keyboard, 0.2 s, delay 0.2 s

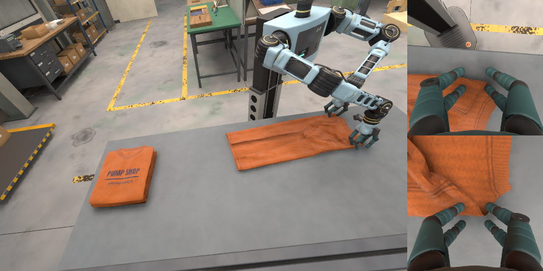R 685 815 633, -1 98 -17, 99 4 12, 34, tips 19 -25 131, 19 25 131, -19 26 131, -19 -26 131. L 667 815 886, -5 98 17, 99 3 13, 35, tips 19 25 131, 19 -25 131, -19 -25 131, -19 26 131. Base. Camera 1635, -10 71 70, 99 13 0

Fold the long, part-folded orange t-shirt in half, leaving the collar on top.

R> a2 x24 thumb 0 11 -4 index 0 -18 -6 middle 0 -16 -6 ring 0 16 -6 L> a2 x9 thumb 0 -3 0 index 0 3 0 middle 0 3 0 ring 0 -3 0
